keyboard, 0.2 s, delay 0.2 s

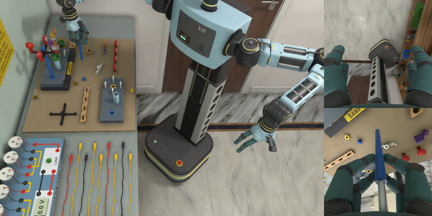R -336 930 1122, 21 97 -9, 44 -1 90, 9, tips 19 -10 130, 19 15 130, -19 6 131, -19 -5 131. L 441 900 533, 0 100 0, -100 0 -10, 112, tips 19 66 131, 19 -66 131, -19 -66 131, -19 66 131. Base. Camera 1139, 7 79 61, 100 -8 0

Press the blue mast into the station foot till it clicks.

R> d17 r1 s33 e8 x9
